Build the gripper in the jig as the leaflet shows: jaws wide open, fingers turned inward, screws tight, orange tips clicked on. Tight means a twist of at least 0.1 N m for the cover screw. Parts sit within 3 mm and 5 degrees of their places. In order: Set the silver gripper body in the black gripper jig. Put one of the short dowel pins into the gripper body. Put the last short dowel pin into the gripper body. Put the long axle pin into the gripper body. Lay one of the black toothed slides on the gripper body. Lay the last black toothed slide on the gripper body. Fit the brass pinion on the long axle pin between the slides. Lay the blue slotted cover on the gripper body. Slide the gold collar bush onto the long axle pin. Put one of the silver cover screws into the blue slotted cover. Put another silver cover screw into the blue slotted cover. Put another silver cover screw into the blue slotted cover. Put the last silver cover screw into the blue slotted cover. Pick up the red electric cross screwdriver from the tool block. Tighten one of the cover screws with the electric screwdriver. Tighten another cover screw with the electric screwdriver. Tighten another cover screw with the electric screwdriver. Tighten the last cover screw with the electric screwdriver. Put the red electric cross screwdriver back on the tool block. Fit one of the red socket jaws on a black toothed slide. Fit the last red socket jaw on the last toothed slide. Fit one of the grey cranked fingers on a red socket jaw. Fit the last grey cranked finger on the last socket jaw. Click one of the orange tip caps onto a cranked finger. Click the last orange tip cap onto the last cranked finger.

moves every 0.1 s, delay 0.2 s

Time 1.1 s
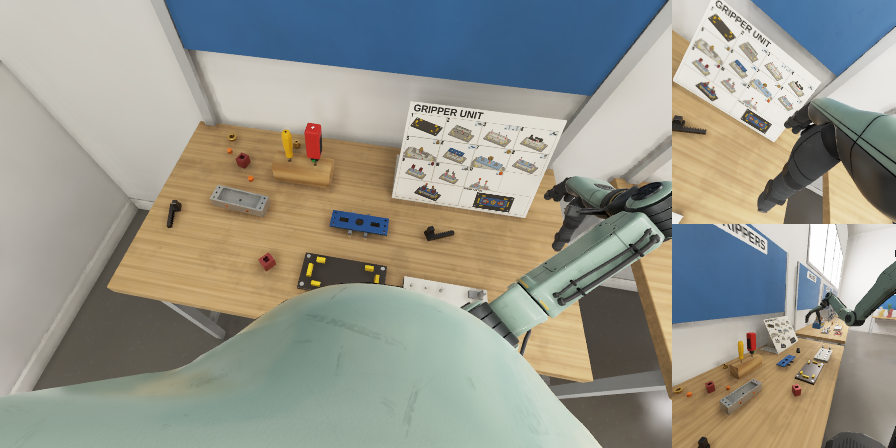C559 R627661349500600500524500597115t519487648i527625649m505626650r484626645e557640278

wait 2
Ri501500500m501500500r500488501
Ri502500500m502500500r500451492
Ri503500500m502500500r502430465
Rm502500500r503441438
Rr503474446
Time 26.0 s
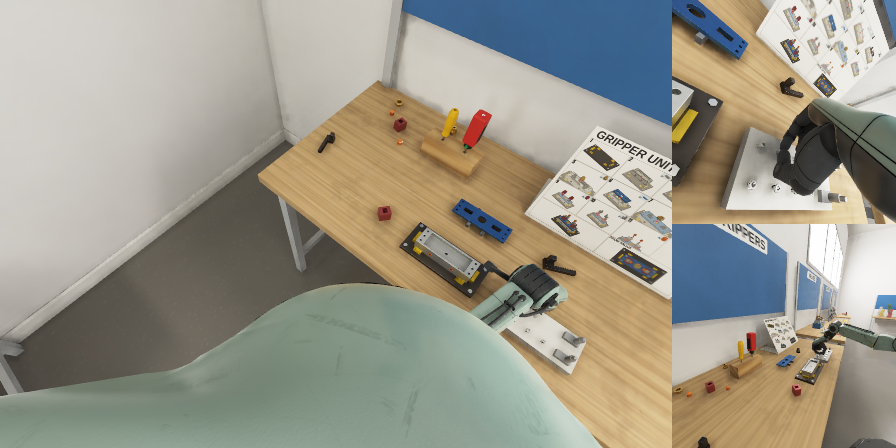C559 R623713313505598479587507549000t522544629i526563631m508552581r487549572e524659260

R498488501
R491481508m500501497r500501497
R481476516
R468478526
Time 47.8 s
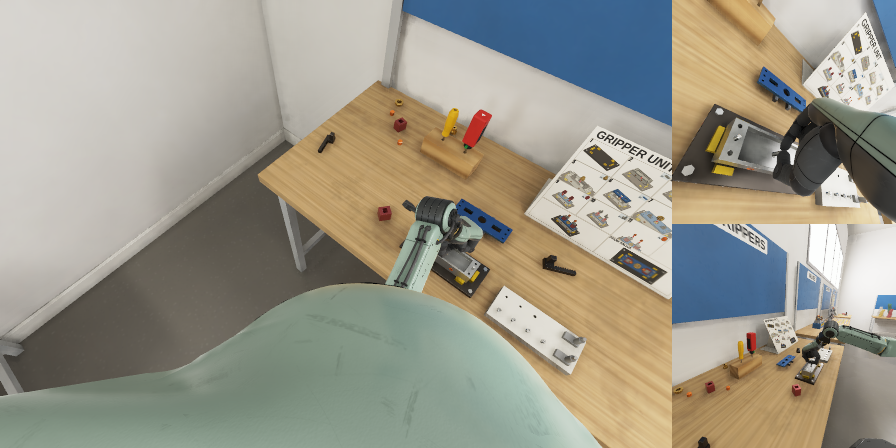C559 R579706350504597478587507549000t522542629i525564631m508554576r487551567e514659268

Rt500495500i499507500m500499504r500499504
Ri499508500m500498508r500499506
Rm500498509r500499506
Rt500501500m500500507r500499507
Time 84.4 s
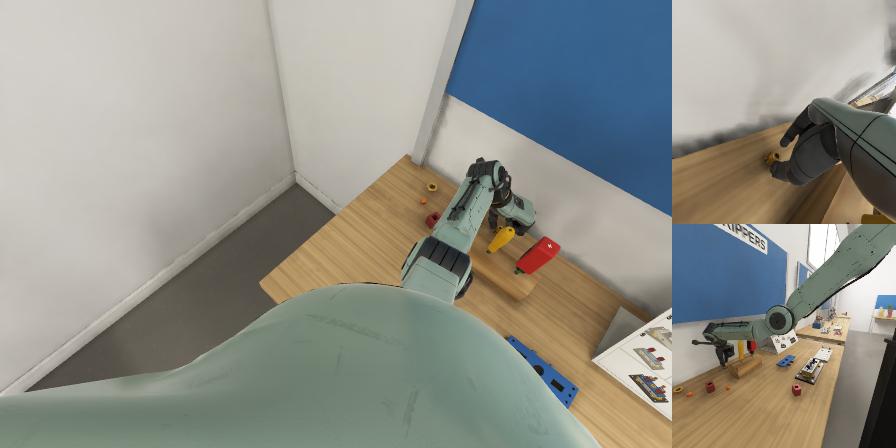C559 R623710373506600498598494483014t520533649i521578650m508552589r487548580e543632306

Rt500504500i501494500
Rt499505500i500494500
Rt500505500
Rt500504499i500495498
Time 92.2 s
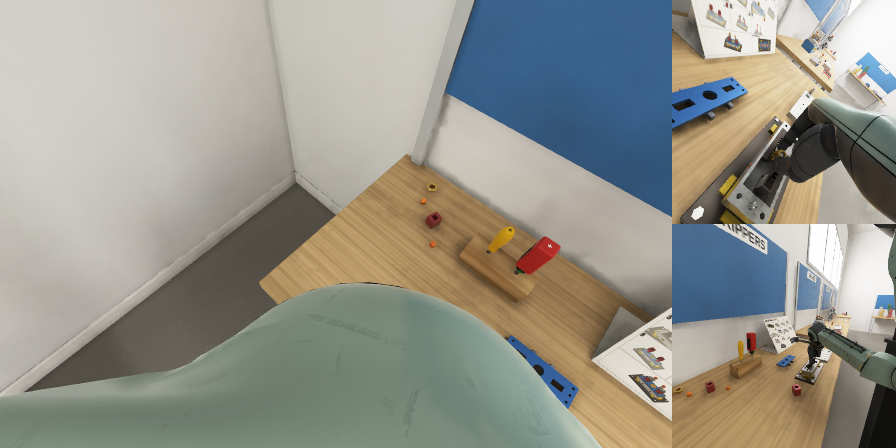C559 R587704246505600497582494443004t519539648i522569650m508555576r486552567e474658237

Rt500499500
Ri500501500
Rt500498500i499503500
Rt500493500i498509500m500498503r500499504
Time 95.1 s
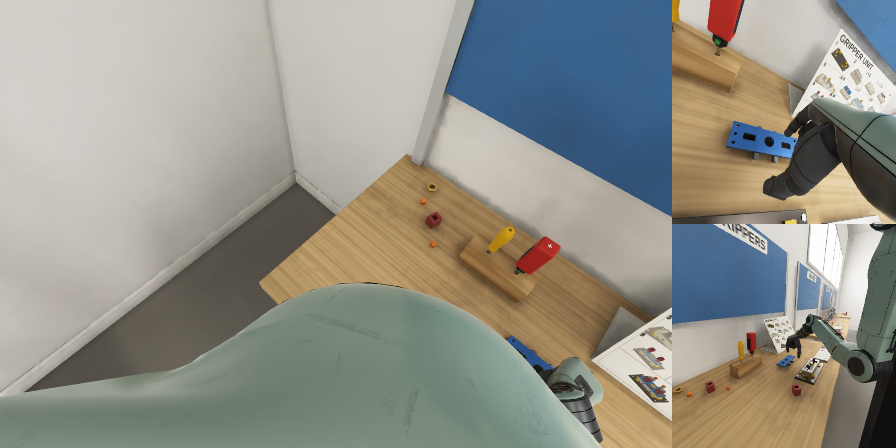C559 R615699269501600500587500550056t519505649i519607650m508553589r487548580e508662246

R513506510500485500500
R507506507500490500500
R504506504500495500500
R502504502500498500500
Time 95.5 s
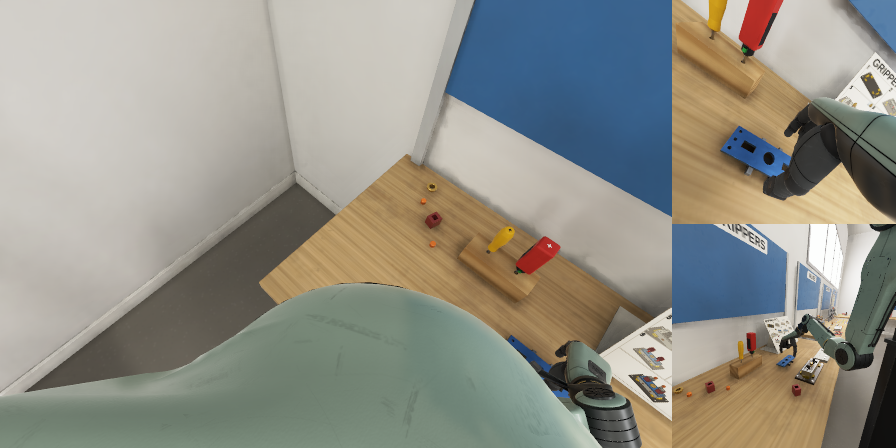C559 R621701274500600500571500570056t519505649i519607650m508553589r487548580e519661246

hold
R500500500
hold
hold
R500506500t500501500
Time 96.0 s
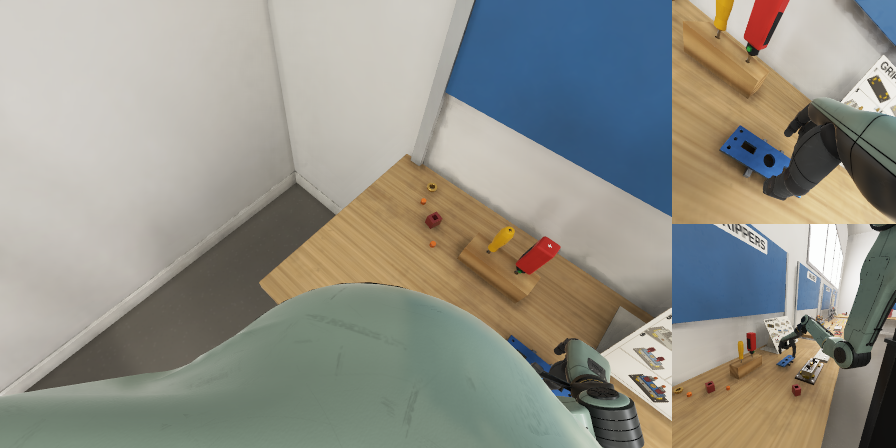C559 R622702275500600500570500571056t519505649i519607650m508553589r487548580e520661246

R500512500t500505500i500497500
R500517500
R500518500t500504500i500497500
R499517500t500504500i500497500
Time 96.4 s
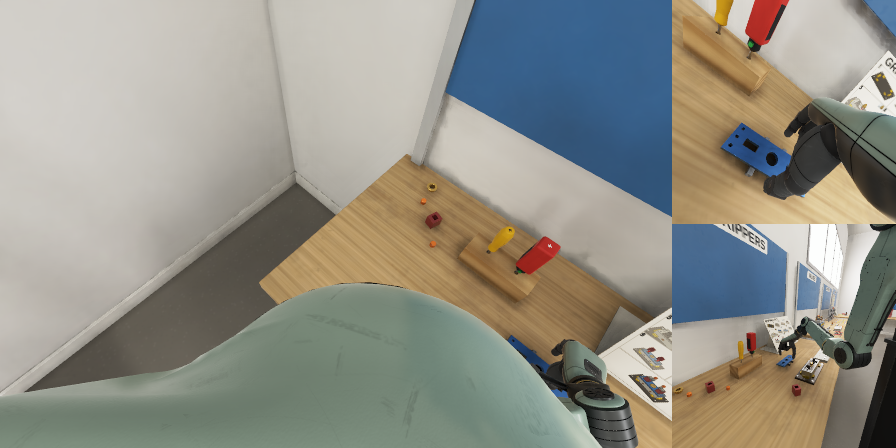C559 R622707275500600500570500571051t519509649i519605650m508553589r487548580e519661246

R499513500t500504500i500497500
R499509500t500504500i500497500
R500505500t500504500i500496500
Rt500504500i500496500
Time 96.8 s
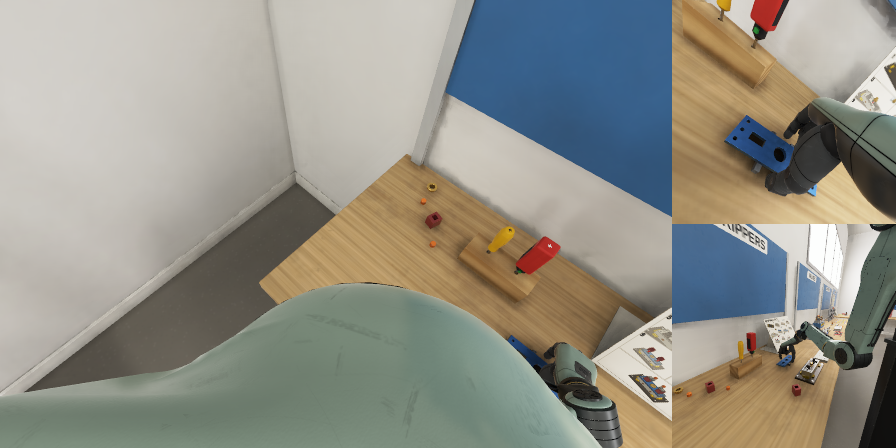C559 R622713275500600500570500571045t519513649i520601650m508553589r487548580e518661246

Rt500504500i500496500
Rt500504500i500496500
Rt500504500i500496500
Rt500499500i500495500
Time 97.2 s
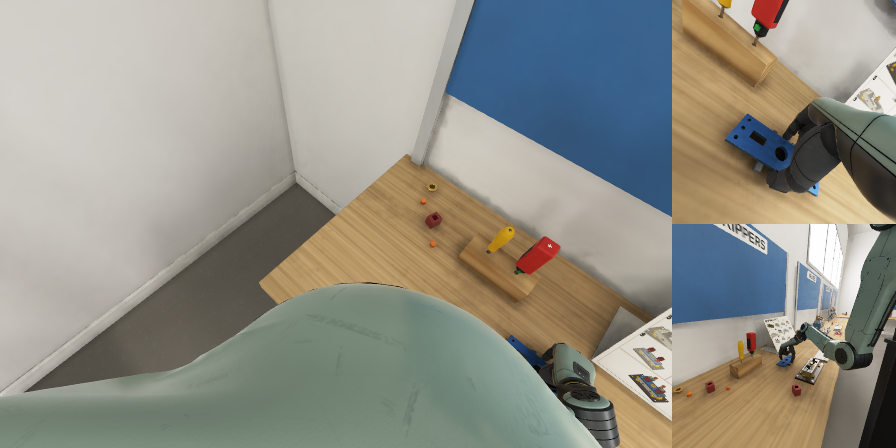C559 R622714275500600500570500571038t519517649i520596650m508553589r487548580e518661246

Ri500495500
Rt500501500i500498500
Rt501511499i501490499m500499499r500500498
Rt501521497i502481496m500500496r500500496
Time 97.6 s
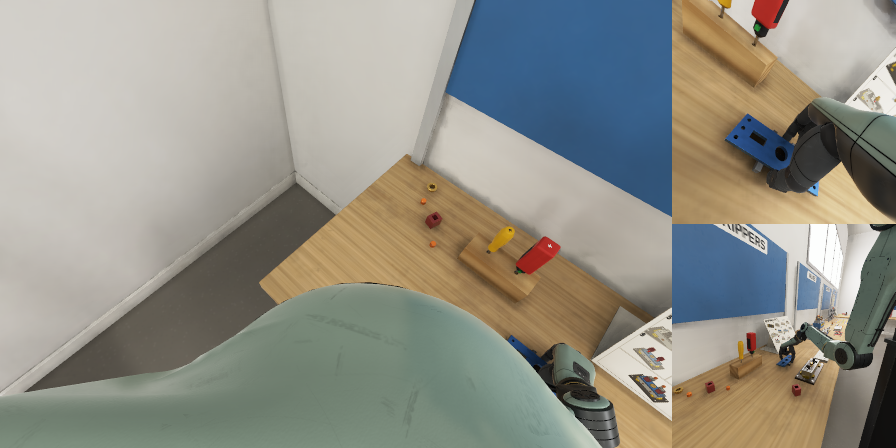C559 R622714275500600500570500571037t519517649i520592650m508553589r487548580e518661246

Rt502527495i503475494m500500496
Rm500500496r500500496
R500496500t502527494i503474494m500500496r500500497
R499490499m500500496r500500497
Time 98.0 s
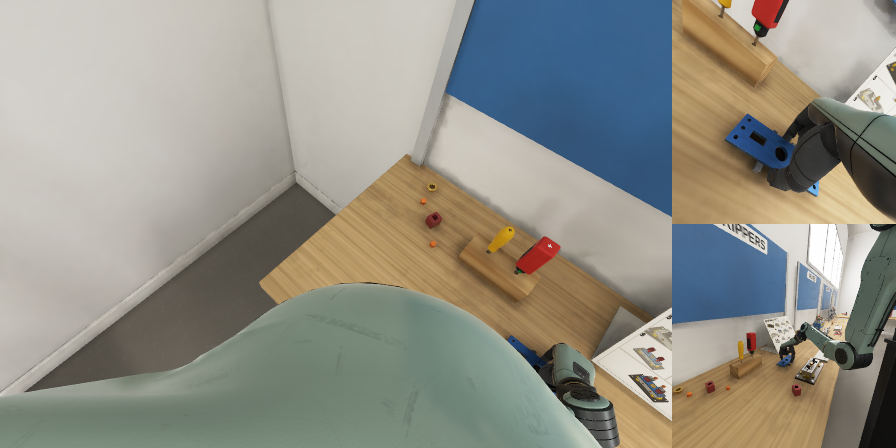C559 R622714275500600500570500571033t519519649i520590650m508553585r487548575e518661246

R496481497m500500496r500501497
R490473492
R478469482t502527495m500500497r500501497
R466469472m500500497r500501497
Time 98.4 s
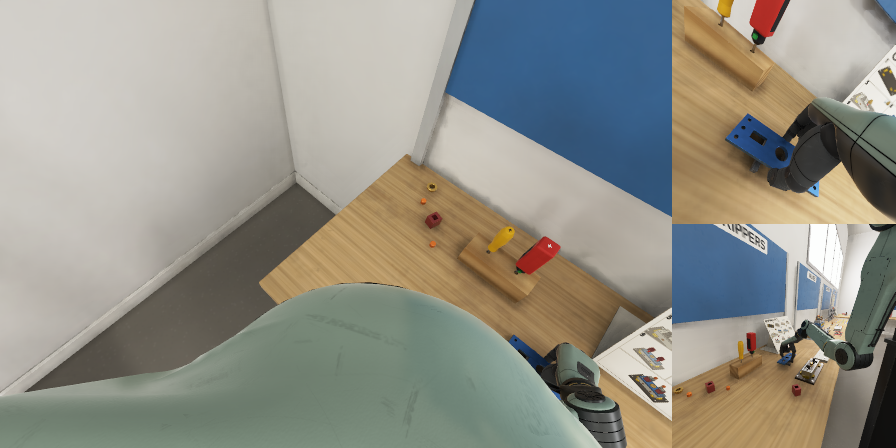C559 R620706273501600500570500571033t519520648i519590650m508553580r487549571e517661246

R457476465
R454484462500500501500m500501498r500501498
R455492463
R459498466
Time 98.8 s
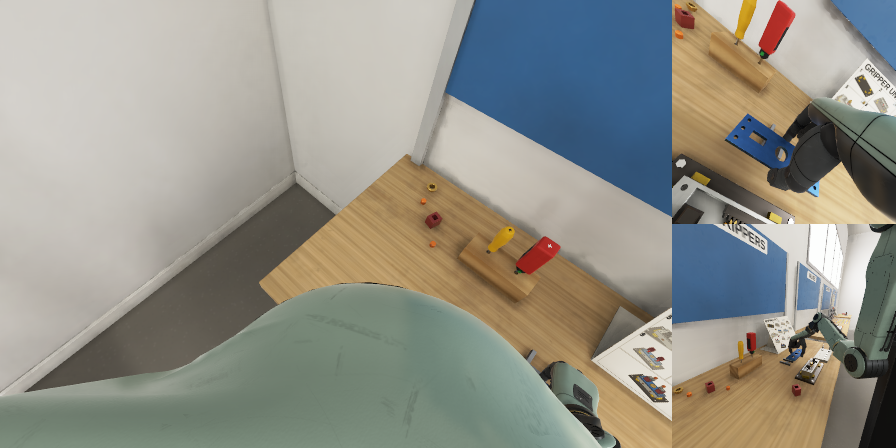C559 R603695259501600500570499571033t519519649i519590650m508553577r487550568e503663245

R468502474
R478505482
R489508490
R496508496
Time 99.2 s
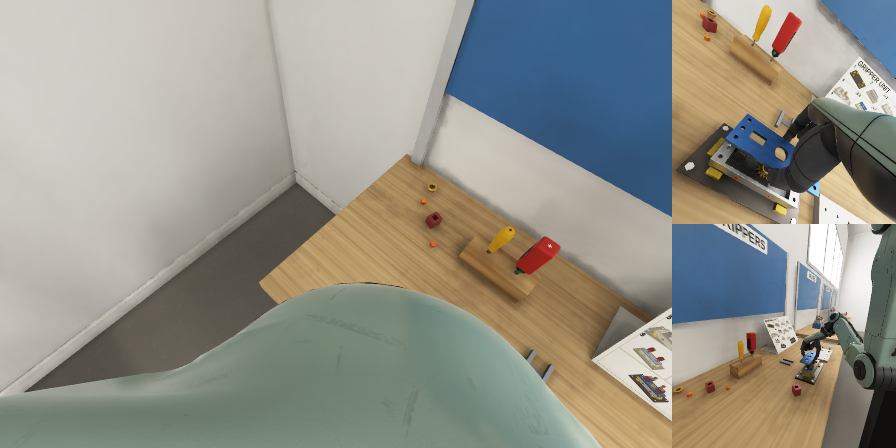C559 R588696247501600501570499571033t519519649i519590650m508554576r487551568e492662249

R499505499
hold
hold
hold
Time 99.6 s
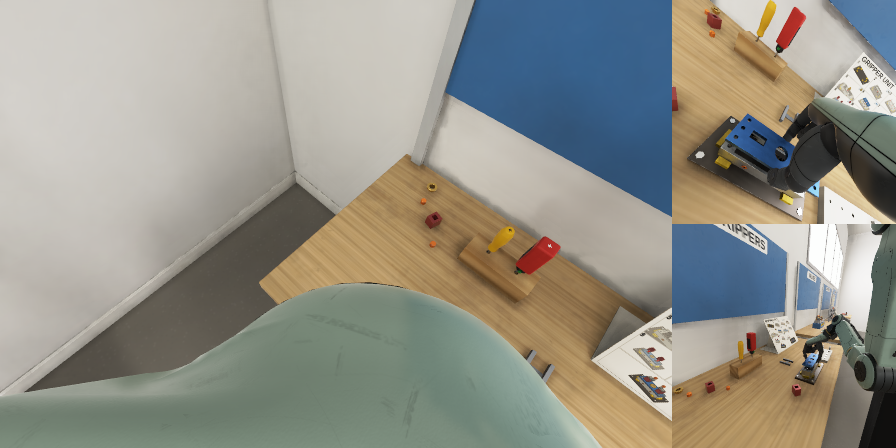C559 R587698246500600500570500571033t519519649i519590650m508554576r487551568e491662249

hold
R500500500500500501500
R500501500500499501500
R500503500
R500504500
R499505500
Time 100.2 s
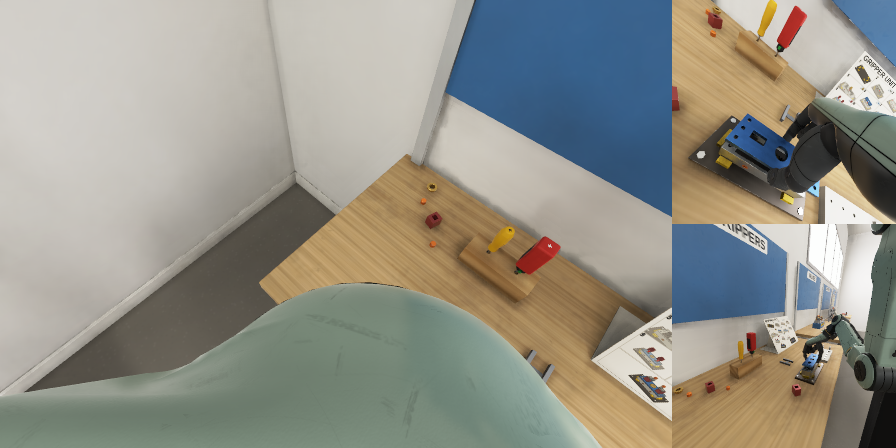C559 R587699246499600500570501572033t519519649i519590650m508554576r487551568e491662249

R499507500
R500508500
R500507500t501527494r499501500
R500507500
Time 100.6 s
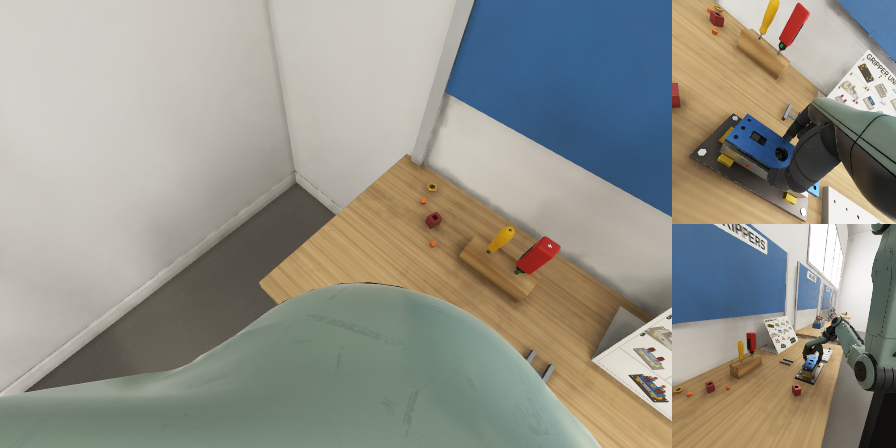C559 R587702246499600500569501572033t519519649i519590650m508554576r487551568e491662249

R500507500
R500505500
R500502500
hold
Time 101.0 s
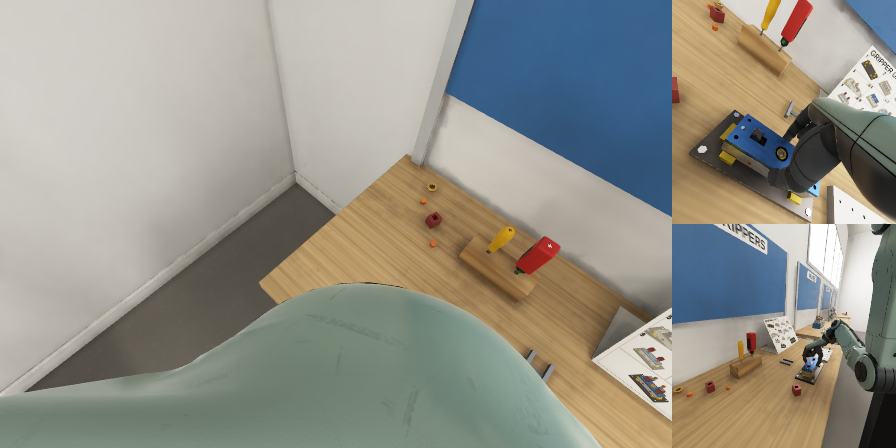C559 R587705246499600500570501572033t519520648i519590650m508554576r486552568e490662250

hold
R500501500t500514498i502487498
Rt500499500i500499500
Ri500501500
hold
R500500500t500499500i500501500
hold
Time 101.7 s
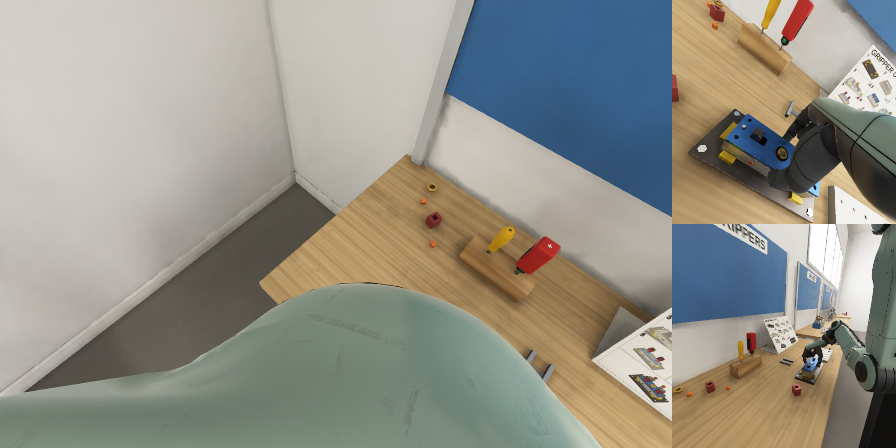C559 R587705246499600500570500572037t519517649i519593650m508554576r486552568e490662250

Rt500496500i500505500m500500501r500500501
Rt501493500i501509500m500499506r500498505
Rt501495500i501507500m500500507r501497508
Rm500500507r501497508
Rm500500507r500499506
Rm500499506r500500504
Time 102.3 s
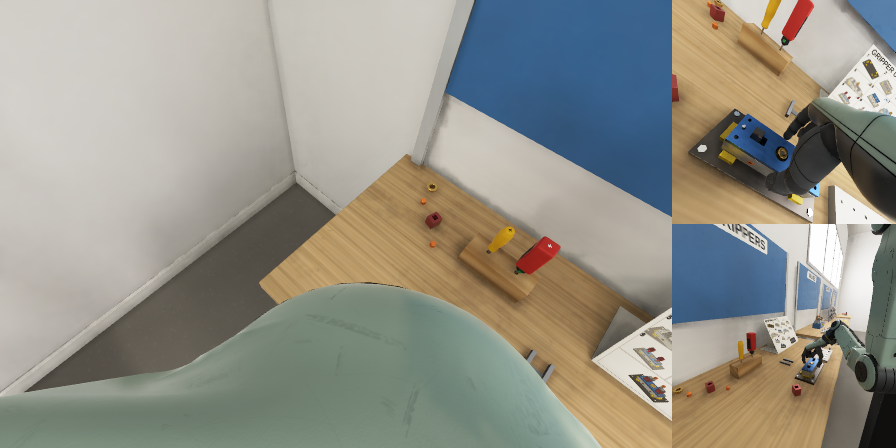C559 R587705246499600500570500572047t519511649i520601650m508553582r486549574e490662250

R500498500
R499494500t500501500
R499490501
R498486502
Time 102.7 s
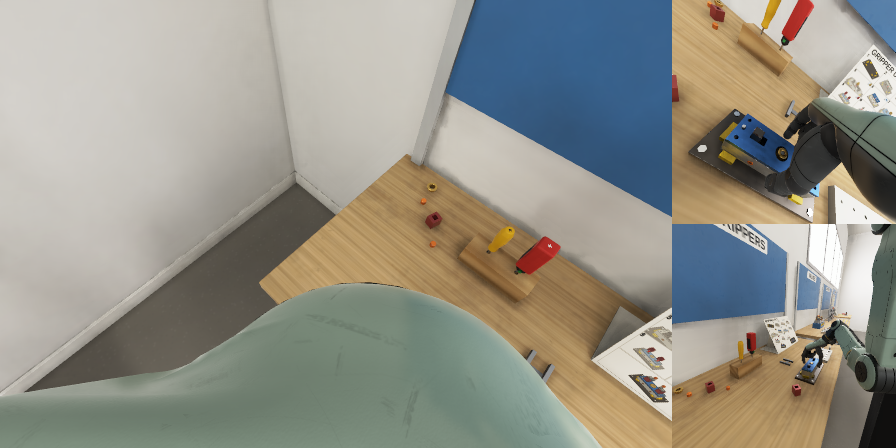C559 R587705246499600500570501572047t520511648i520601650m508552589r487548579e490662250

R490484510500497500500
R477486522500492500500
R469490535500488500500
R469493545501485500500
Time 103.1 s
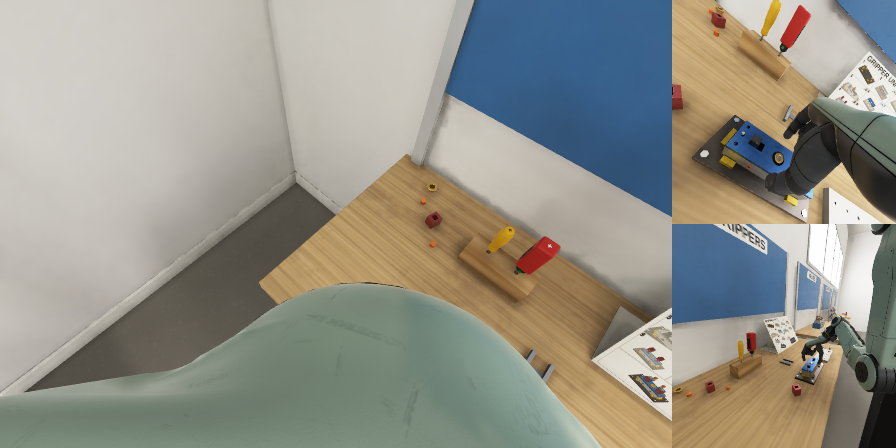C559 R581698251499600500565501576046t520512649i520601650m508552589r487549579e486661251

R475495549501485501500
R485497548501486501500
R492499547501487500500
R498500547502488500500
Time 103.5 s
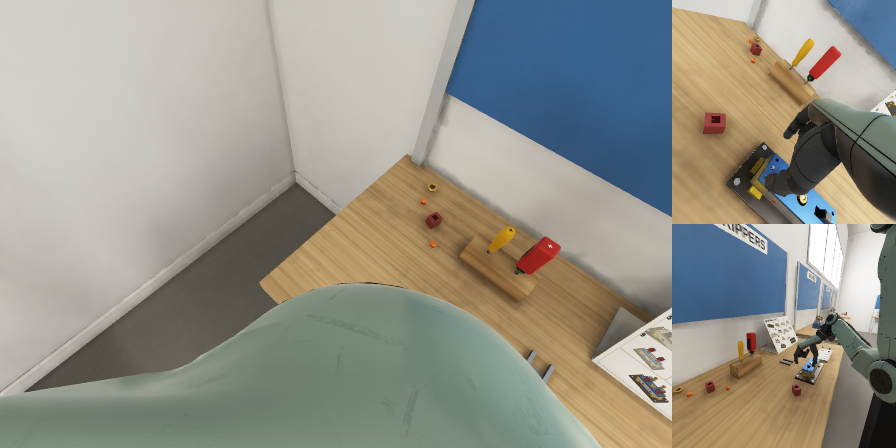C559 R572696269499600499550501587046t520512649i520601650m508552589r487549579e479660246

R503500549502488500500
R507501550501488500500
R511502548501489501500
R514503544502491501500
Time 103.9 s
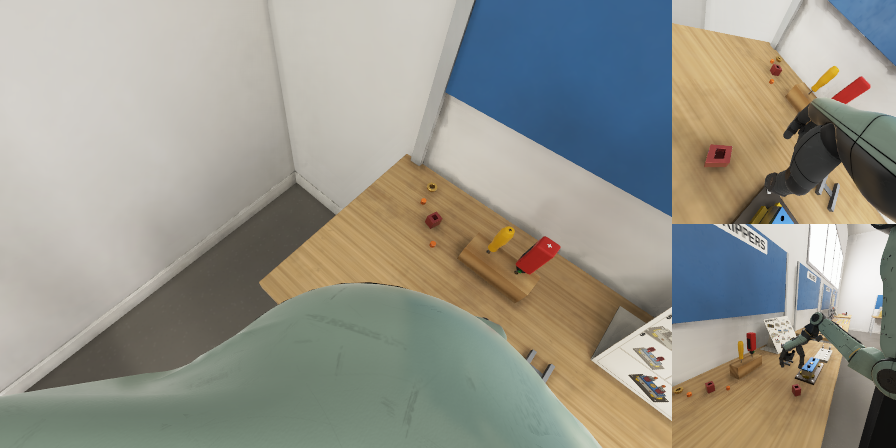C559 R571696290499600499532502595046t520512649i520601650m508552589r487549579e488661241

R513504535502493500500
R510505524502495500500
R506503512
hold
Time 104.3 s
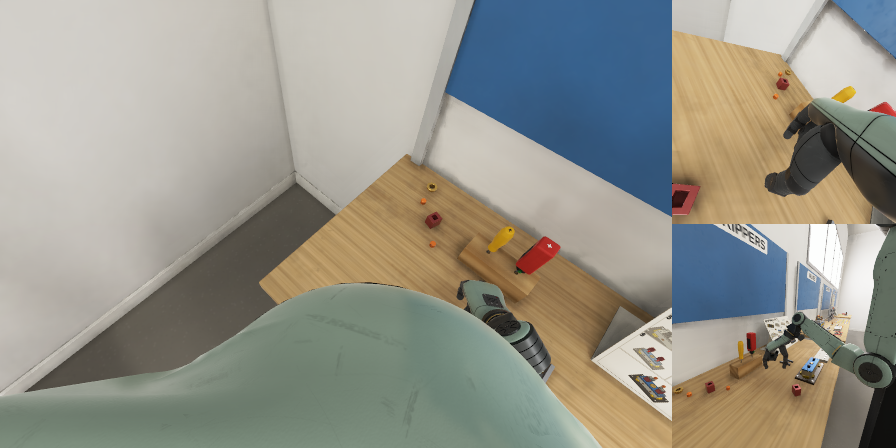C559 R576698308498600499519502598046t520512649i520601650m508552589r487549579e500663244

R501500500501500499500
hold
R500500500
Rt500497501i500504501
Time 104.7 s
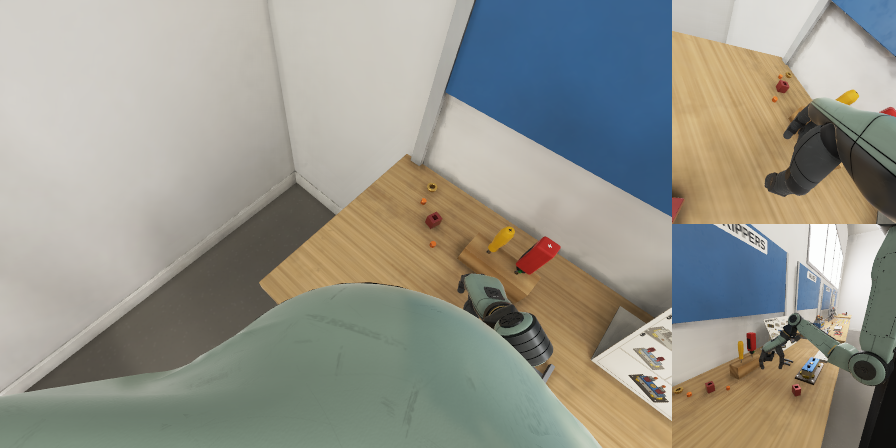C559 R577698309499600500519500598046t520512649i520601650m508552589r487549579e501663245

Rt500490501i500512501
Rt500482500i500516500
Rt500480498i500517498
Rt500486498i500512498
Ri500507498
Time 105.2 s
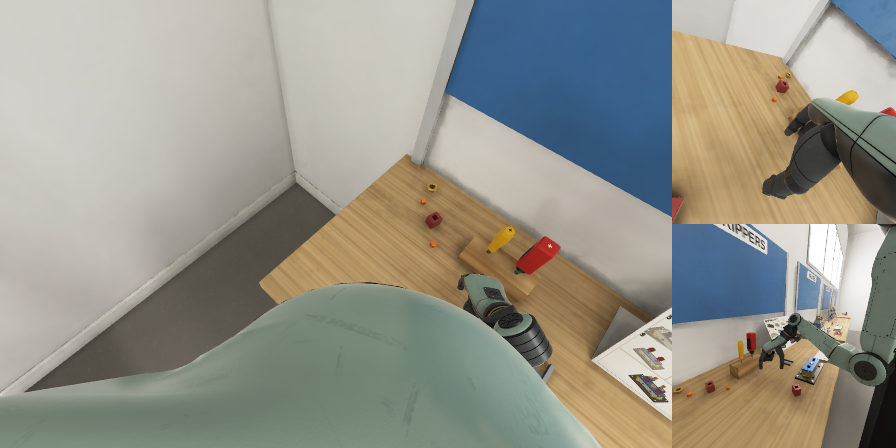C559 R577698309499600500519500598067t520497649i520616651m508552589r487549579e501663245

hold
hold
hold
R500502500
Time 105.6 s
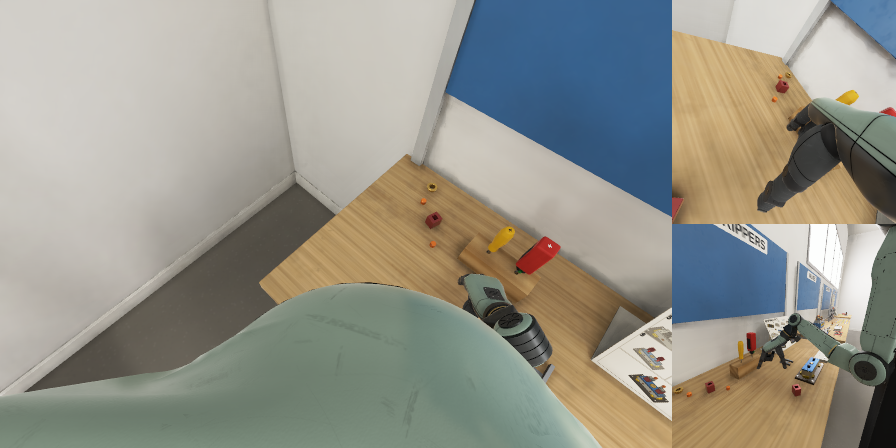C559 R577698309499600500519500598081t519487647i520622649m508552589r487549579e501663245

R500508500e501508500
R500516500e501517500
R500521500e500521500
R500522500e500520500
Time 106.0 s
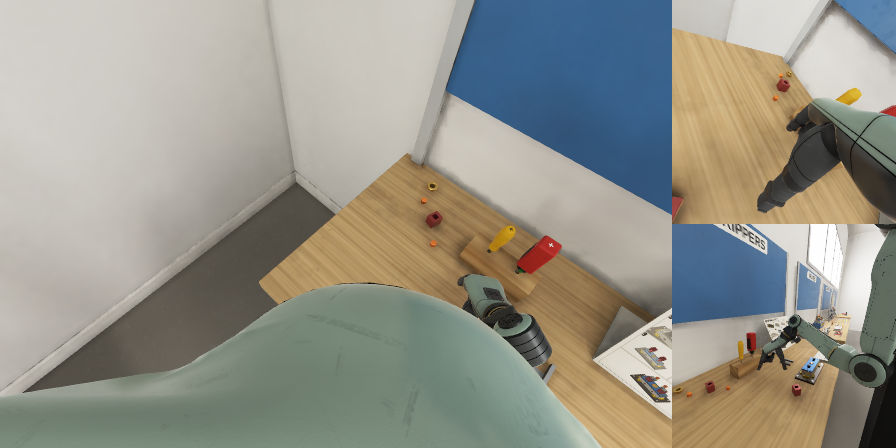C559 R577698309499600500519500598081t519487647i520622649m508552589r487549579e501663245

R500519500e500520500
R500512500e501516501
hold
hold
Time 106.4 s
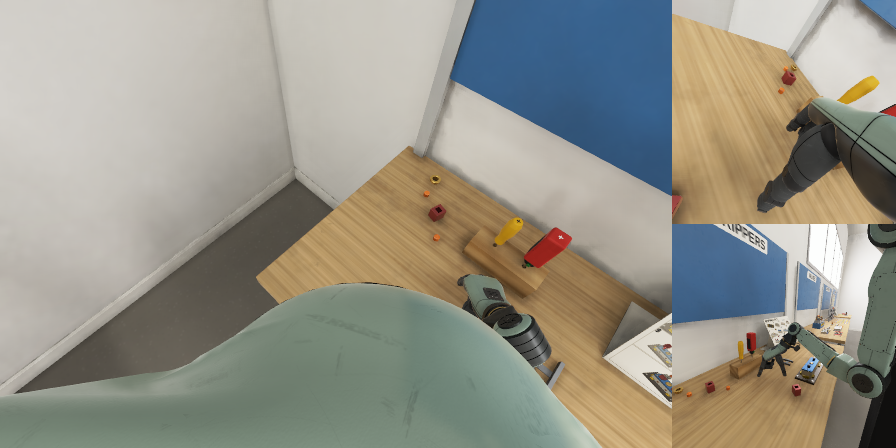C559 R577698309499600500519500598081t520487647i520622649m508552589r487549579e501663245

hold
hold
hold
hold
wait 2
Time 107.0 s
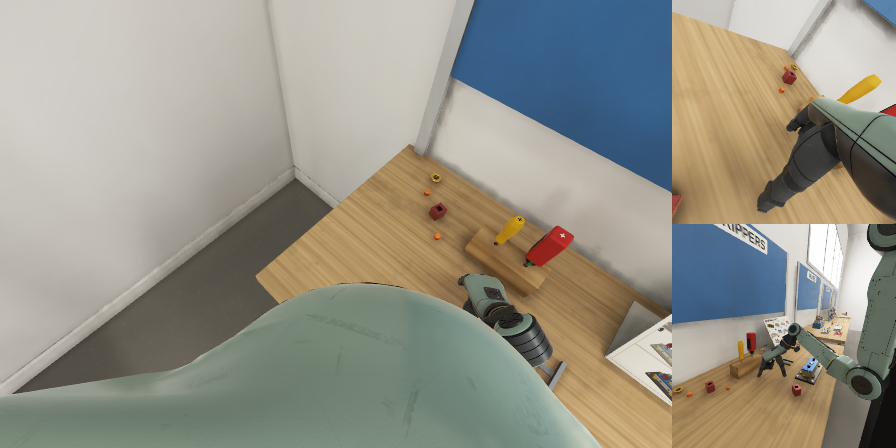C559 R577698309499600500519500598081t519487647i520622649m508552589r487549579e501663245

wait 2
R497491509t500506501i500498500
R494482521499499500500t500509501i500495500
R492481537499497500500t500511501i500493500
R491485551499497500500t500511500i500494499
R492490560499497501500t500511500
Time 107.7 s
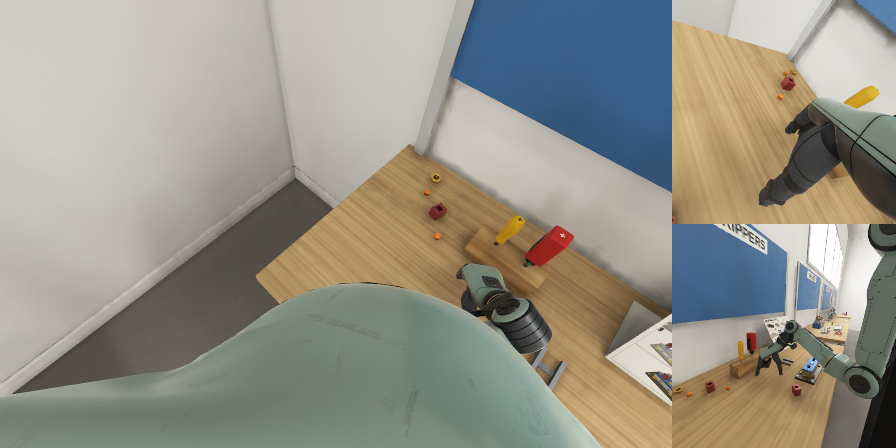C559 R575692318499600499517501599068t520496649i520614652m508552589r487549579e505663247

R495493565500497501500t500511500i500495499
R498496566500497500500t500509497i500493499
R501497566500497500500t500510491i500490496
R504499566501498500500t501510485i500490490
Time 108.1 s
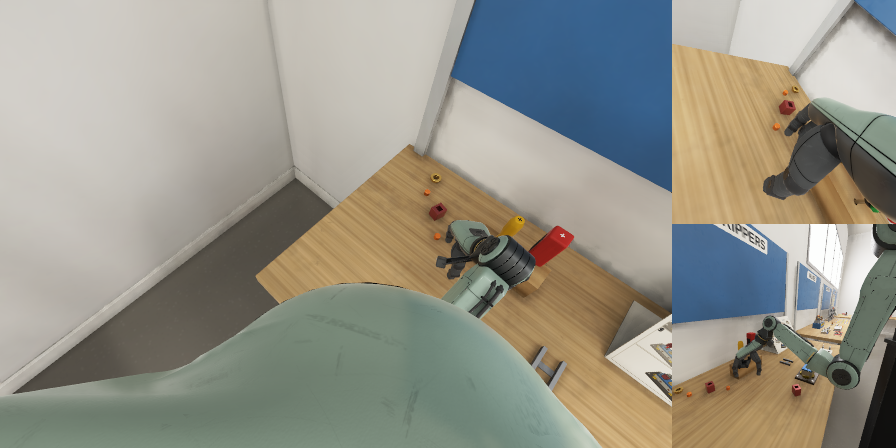C559 R572689346499600496512504599050t520510648i520606650m508552589r487549579e517660260

R506500566501498500500
R507501564501498499500i501496492
R508502562501498499500t499501497i501497493
R508503557501498500500t498500500i501498495
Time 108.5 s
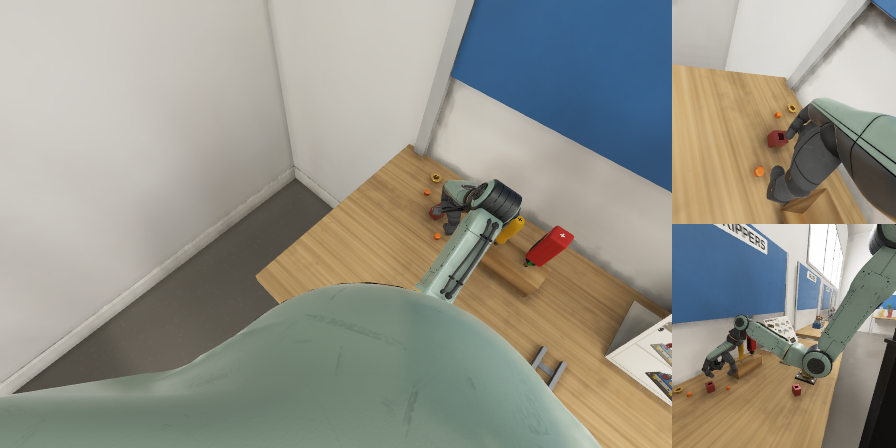C559 R575689375499600495508505600034t521520634i520595639m508552589r487549579e528653281

R509503551t500499500
R509503545501499499500t501499501
R508504539
R508505534501499499500
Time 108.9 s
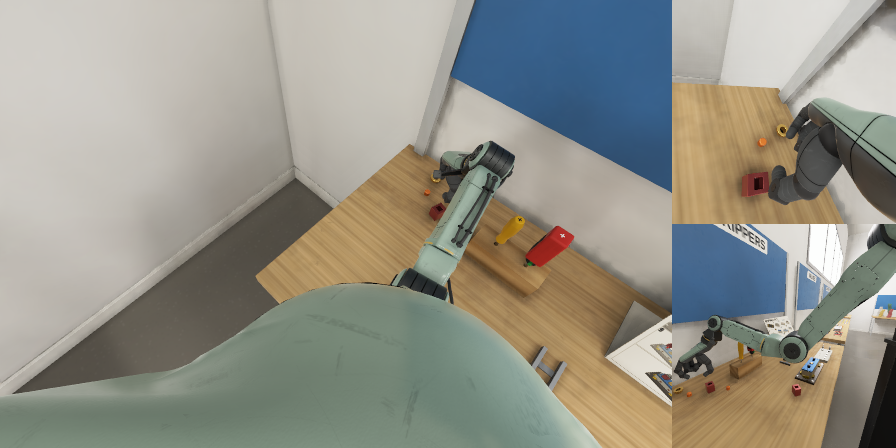C559 R578690400499600494505506600034t521520633i521593634m508552589r487549579e536640299

R507506531
R506505525
R505506518
R504506510
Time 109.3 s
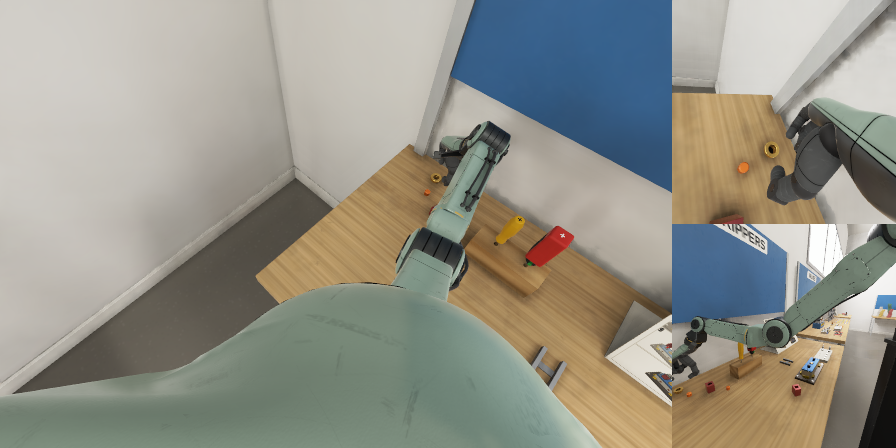C559 R581692412499600493504507600034t521519634i521593634m508552589r487549579e541628311

R503505504501499499500
R502503501
R501501501
hold
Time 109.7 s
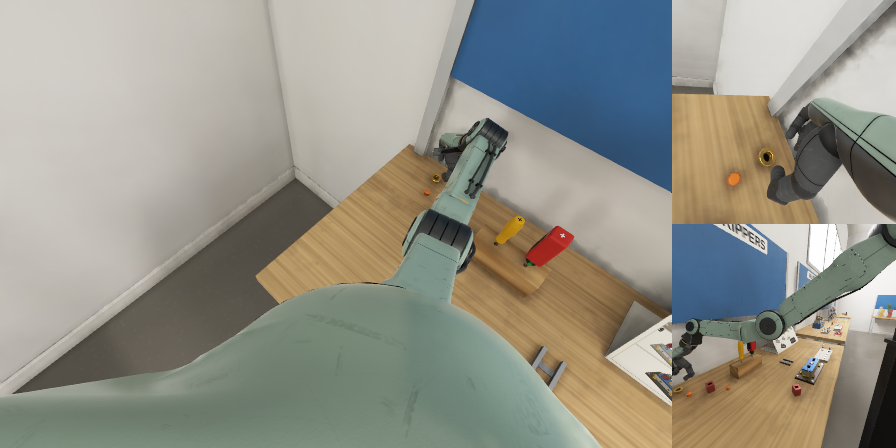C559 R582694415500600494504506600034t521519634i521593634m508552589r487549579e542624314

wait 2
R498506499t501503496i501498497
R496512499t501505495i501495496
R495517500t501505496i501495497
R496518501i500496499
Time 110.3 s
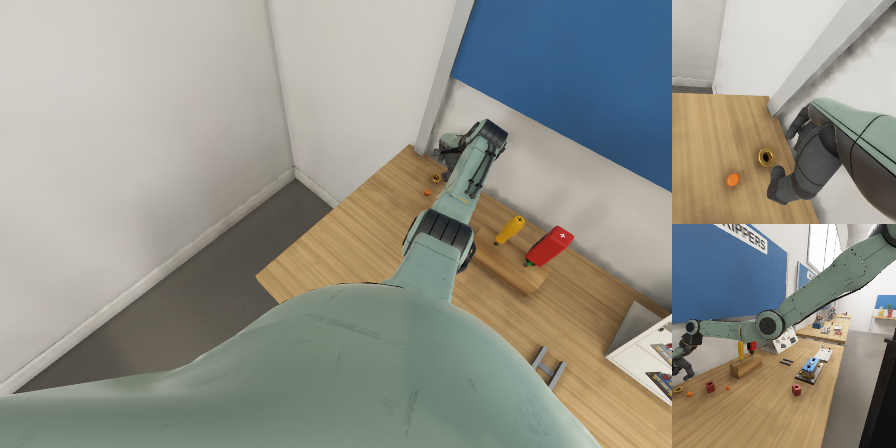C559 R581696415500600494504506600031t521521631i522591633m508552589r487549579e542624314

R497516500t500502500i500496500
R499513499i500495500
R500509499t500502500i500495500
R500505500t501505500i501495500
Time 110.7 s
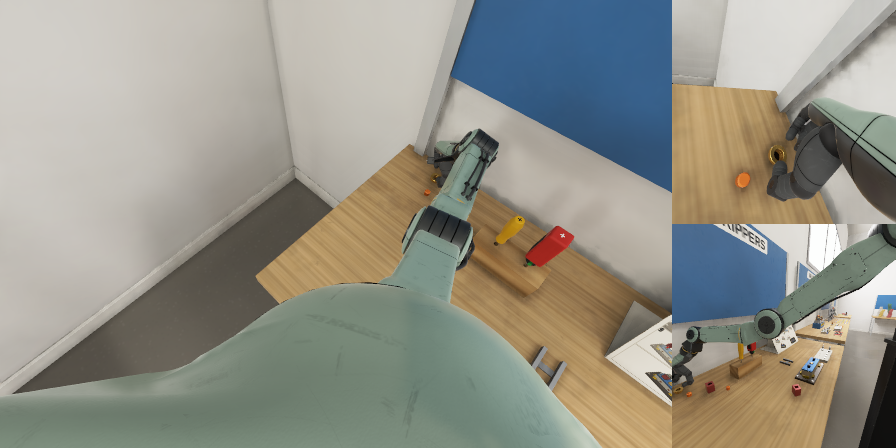C559 R580704415500600494504506600024t522525629i522585631m508552589r487549579e542623316

R500502500i501495500
Rt500504500i501495500
Rt500499500i501495500
Rt500497500i501495500
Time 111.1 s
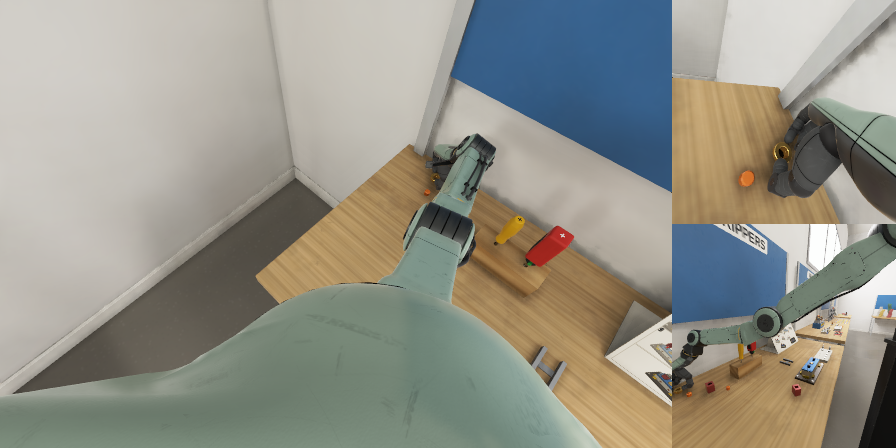C559 R580706415500600494504506600017t523530629i523579631m508552589r487549579e543622316

Rt500502499i500498499
Rt500507497i500496497m500500497r500500497
Rt501511496i501495496m500500496
Ri501492496r500500496
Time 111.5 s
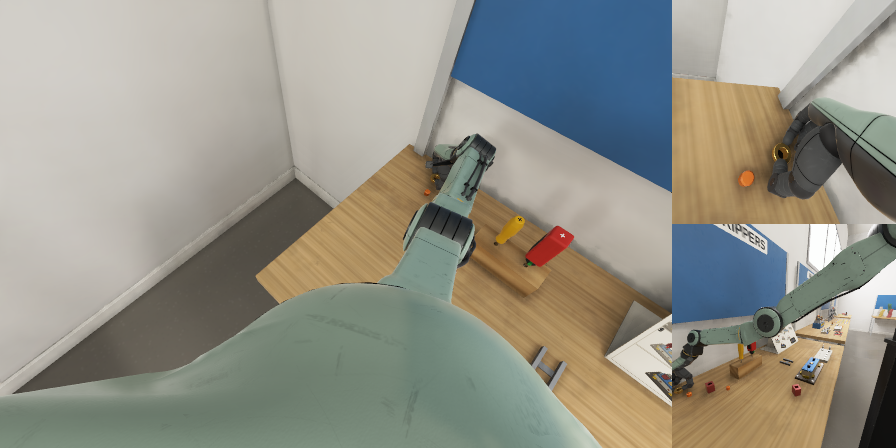C559 R580706415500600494504506600015t522530629i524577631m508552588r487549579e543622316

Ri502489496m500500496r500500497
Rt500508497m500500496r500500497
Rm500500496r500500497
R500497500m500500496r500501497
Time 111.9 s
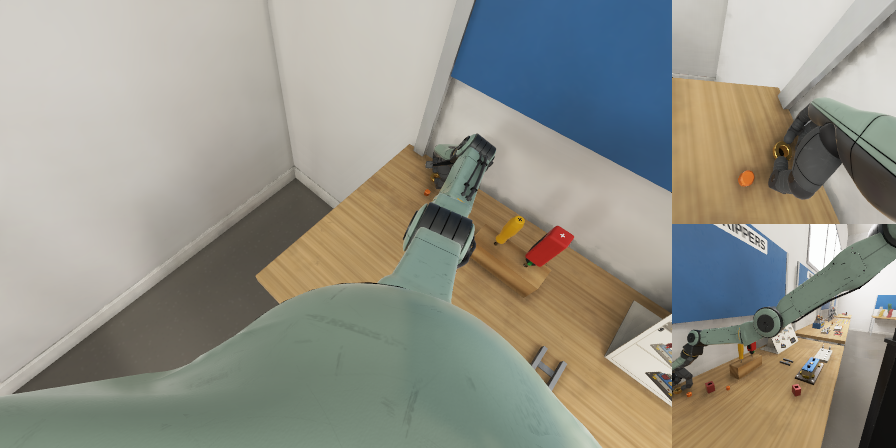C559 R580706415500600495504505600014t523532629i524578631m508552584r487549574e543622316

R500493499500501500500
R500486496m500500497r500501497
R498482492m500501497r500501497
R498481486500501501500
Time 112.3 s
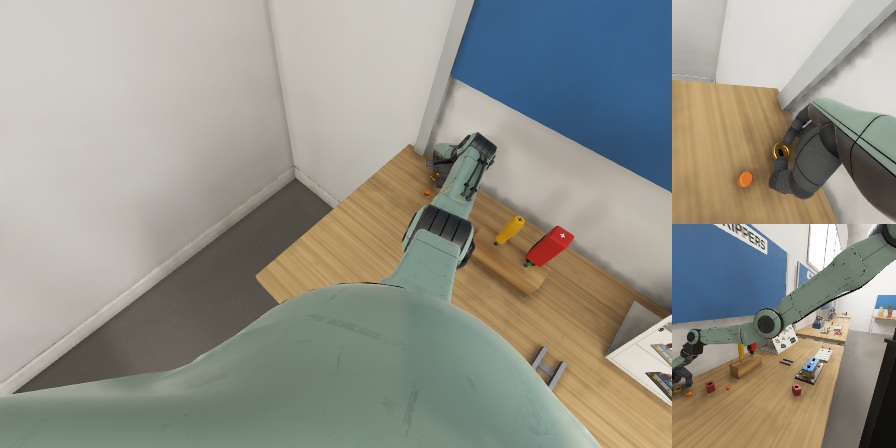C559 R580702414500600495505505600014t523532630i524577631m508552579r487550571e541625313

R498483480500502501500m500501498r500501498
R498485478500503500500
R497486474499503500500
R496486468499504500500
